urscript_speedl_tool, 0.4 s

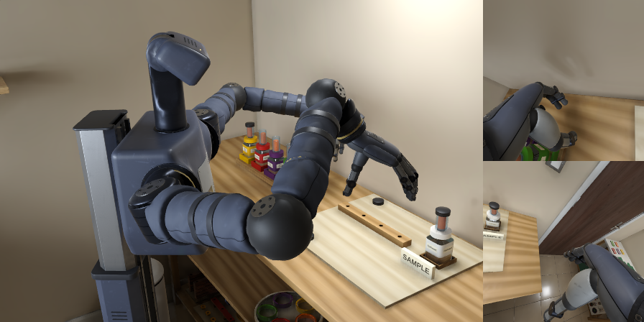R 244 469 933, 0 100 0, 100 0 -9, 96, tips 15 -12 123, 21 106 124, 4 106 125, -13 107 122, -28 104 102. L 299 712 1717, 1 100 1, -34 1 -94, 51, tips 15 -13 124, 24 -80 125, 6 -80 125, -9 -40 66, -22 -39 60. Base. Camera 857, -2 39 92, 100 5 0

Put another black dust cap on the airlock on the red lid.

speedl(in_tool([0.000, 0.000, 0.000, 0.00, 0.00, 0.00]), a=5) # right
rq_move(0) # right
set_thumb([0.000, 0.000, 0.000]) # right
set_index([0.000, 0.000, 0.000]) # right
set_middle([0.000, 0.000, 0.000]) # right
set_ring([0.000, 0.000, 0.000]) # right
set_little([0.000, 0.000, 0.000]) # right
speedl(in_tool([0.217, 0.103, 0.071, 0.00, -0.01, -0.30]), a=5) # left
rq_move(120) # left
set_thumb([0.000, 0.000, 0.000]) # left
set_index([0.000, 0.000, 0.000]) # left
set_middle([0.000, 0.000, 0.000]) # left
set_ring([0.000, 0.000, 0.000]) # left
set_little([0.000, 0.000, 0.000]) # left
set_base([0.000, 0.000, 0.000])
